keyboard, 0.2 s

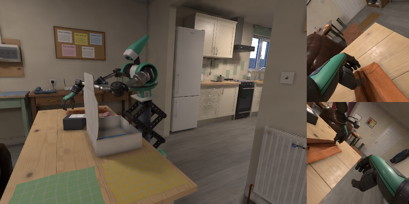R -630 301 1617, -24 93 -28, -63 -37 -69, 33, tips 15 23 124, 21 71 125, 4 71 125, -13 72 121, -28 73 109. L -669 356 1328, 6 100 2, 88 -6 46, 34, tips 15 -22 124, 21 -71 126, 4 -71 125, -13 -71 122, -27 -73 109. Base. Camera 1205, 1 21 98, 100 -3 0

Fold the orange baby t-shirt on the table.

L> a2 f15 w3
